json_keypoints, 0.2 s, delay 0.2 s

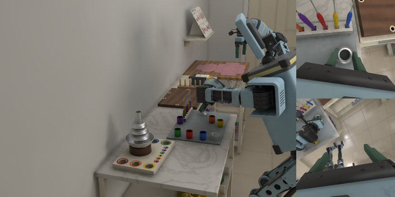R 386 -302 1196, 0 1 -100, 0 -100 -1, 110. L 558 -103 845, 52 -4 -85, -7 -100 0, 41. Base. Camera -383 1779 1676, 56 -76 -34, -81 -58 -4
{"right": {"points": [386.7, -302.4, 1316.2, 386.5, -236.7, 1196.6, 386.5, -366.7, 1195.8]}, "left": {"points": [495.7, -98.9, 948.0, 556.0, -133.9, 845.5, 560.0, -72.6, 845.4]}, "base": [0.0, 0.0, 0.000]}

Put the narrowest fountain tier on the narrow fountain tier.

{"left": {"points": [495.6, -96.0, 968.4, 556.2, -126.5, 865.9, 559.5, -73.6, 865.8]}}
